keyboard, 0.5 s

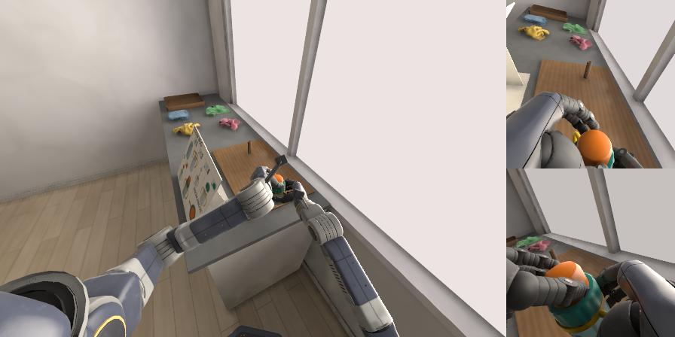R 95 487 438, -67 55 50, 50 -16 85, 52, tips 15 14 124, 21 81 125, 4 81 125, -12 78 122, -27 76 109. L 82 421 434, 64 64 43, 55 0 -83, 41, tips 14 -18 125, 24 -73 125, 6 -75 126, -10 -43 56, -22 -42 51. Base. Head 10 40. Camera 624, 0 65 76, 100 0 0

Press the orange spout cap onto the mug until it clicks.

R> x15 thumb -1 -1 0 L> z23 thumb 1 13 -1 index 0 -10 0 middle 1 -9 -1 ring 1 0 3 little 0 1 3
